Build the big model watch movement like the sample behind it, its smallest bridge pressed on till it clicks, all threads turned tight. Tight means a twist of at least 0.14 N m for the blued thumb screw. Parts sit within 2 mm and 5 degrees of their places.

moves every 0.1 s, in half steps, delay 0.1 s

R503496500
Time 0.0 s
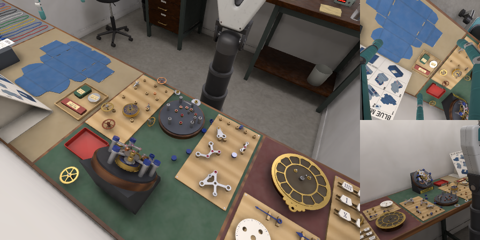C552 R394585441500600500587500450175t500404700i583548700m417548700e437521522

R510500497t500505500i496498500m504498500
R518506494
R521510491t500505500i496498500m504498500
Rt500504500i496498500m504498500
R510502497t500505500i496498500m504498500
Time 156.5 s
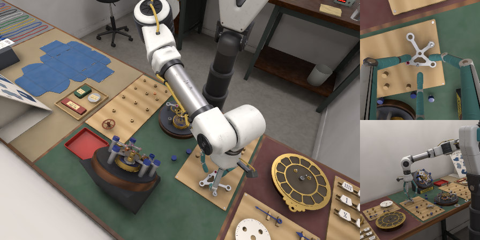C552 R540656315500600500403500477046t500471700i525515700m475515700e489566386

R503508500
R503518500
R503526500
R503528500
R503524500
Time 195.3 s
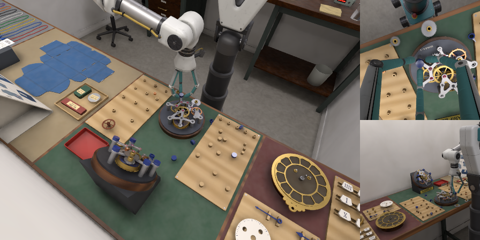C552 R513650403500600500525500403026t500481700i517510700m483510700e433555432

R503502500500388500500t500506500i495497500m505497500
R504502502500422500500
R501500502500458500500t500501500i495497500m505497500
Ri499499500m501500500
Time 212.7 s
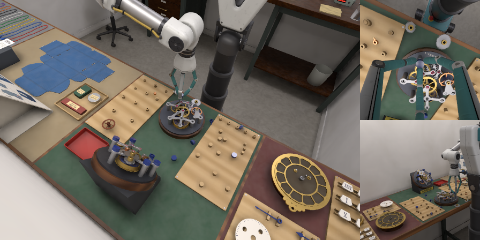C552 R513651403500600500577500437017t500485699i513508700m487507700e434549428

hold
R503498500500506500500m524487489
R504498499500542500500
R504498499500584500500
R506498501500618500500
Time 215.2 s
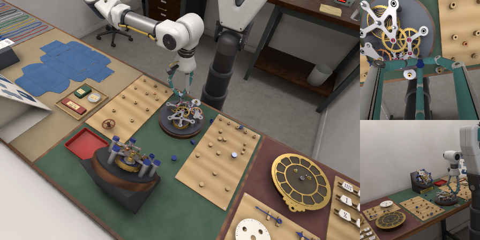C552 R513651403501600500480500598014t500487698i512507699m488507699e437581447

R504496502500644500500
R503496500500644500500
R503496500500644500500
R503496500500644500500
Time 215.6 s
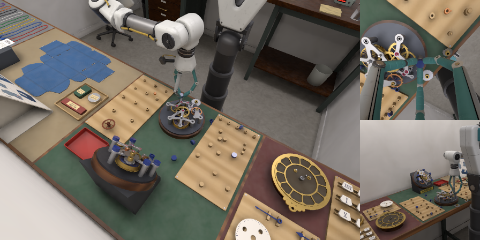C552 R513651403500600500555500584014t500487699i512507699m488507699e439587451

R503496500501644502500
R504496502501644502500
R503496500500640500500t500512496i480491492m519490492e526540528
R503496500500612500500t500504499i493497498m506497498
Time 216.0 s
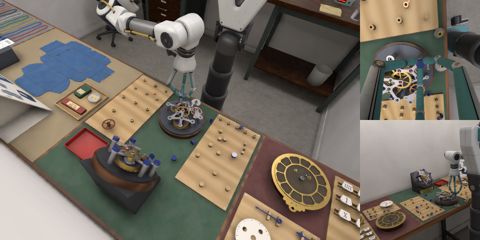C552 R513651403500600500598500522014t500487699i512507699m489507699e443595454

R503496500500578500500t500499500i501500500m500501500
R503496500500542500500t500499500i501501500m499501500
Rt500498500i501501500m498500500
R504498502t500498500i501502500m498501500
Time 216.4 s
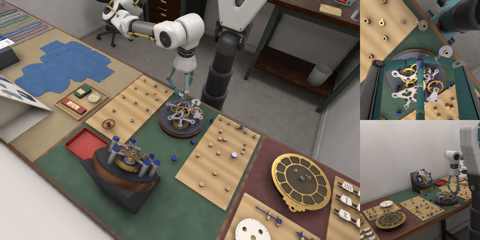C552 R513651403500600500596500472018t500485699i514507700m487508699e447599457

Rt500498500i502502500m497501500
hold
Rt500499500
R503498500500492500500t500499500
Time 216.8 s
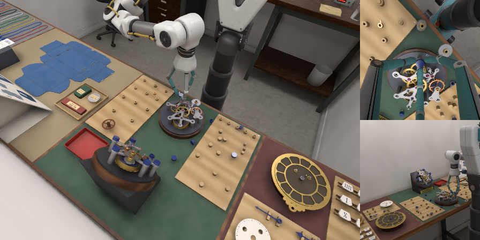C552 R513651403500600500595500469023t500483699i516509700m485509699e447600457

R503498500500454500500t500499500
R503498500498410501500t500499500m499500500
R503496500498374501500t500499500
R503496500500356500500
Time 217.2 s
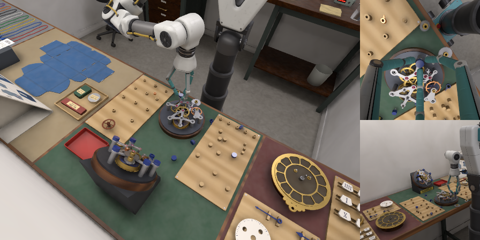C552 R513651403500600500599500487025t500481699i517510700m484509699e445598456

R503496500500350500500
R503496500501348502500e466444476
R501496502500348500500
R503496500500348500500
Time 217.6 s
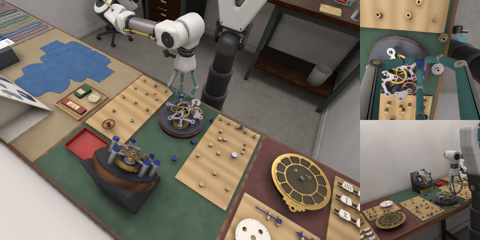C552 R513651403500600500579500561026t500481699i517510700m483509699e441591452

R503496500500348500500
R504496502500348500500
R503498500500346500500
R503498500500346500500
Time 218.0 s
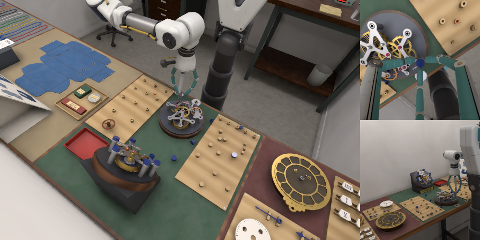C552 R513650403500600500510500600026t500481699i517510700m483509699e437583448

R501498502500346500500e481448482
R503498500500348500500
R501498502500348500500
R503498500500348500500
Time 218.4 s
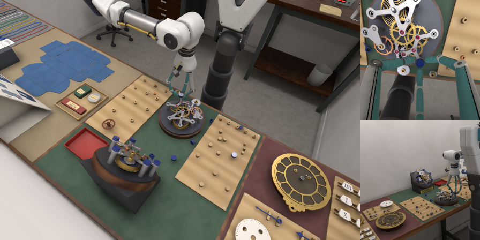C552 R513650403500600500433500575026t500481699i517510700m483509699e435576444

R503498500500346500500
R503498500500346500500
R503498500500346500500
R503500500500348500500e491454482
